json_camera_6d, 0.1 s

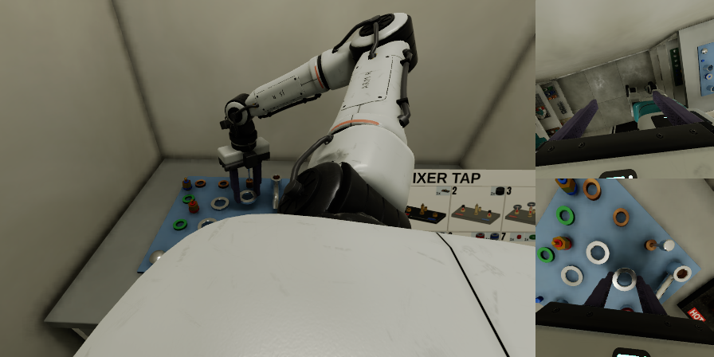R -61 47 698, 0 80 60, 86 -30 40, 53. L -278 151 -183, 0 80 60, 18 -59 79, 128. Base. Head -79 37. Camera 1390, 0 -80 -60
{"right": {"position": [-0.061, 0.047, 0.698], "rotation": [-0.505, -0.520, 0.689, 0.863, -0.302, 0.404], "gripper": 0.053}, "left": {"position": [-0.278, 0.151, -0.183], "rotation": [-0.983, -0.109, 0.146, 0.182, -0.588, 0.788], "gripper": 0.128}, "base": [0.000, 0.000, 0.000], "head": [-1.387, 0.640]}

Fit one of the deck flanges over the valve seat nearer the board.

{"right": {"position": [-0.045, 0.014, 0.680], "rotation": [-0.490, -0.520, 0.700, 0.872, -0.289, 0.395], "gripper": 0.043}, "left": {"position": [-0.278, 0.152, -0.184], "rotation": [-0.983, -0.109, 0.146, 0.182, -0.589, 0.787], "gripper": 0.128}, "base": [0.000, 0.000, 0.000], "head": [-1.387, 0.640]}
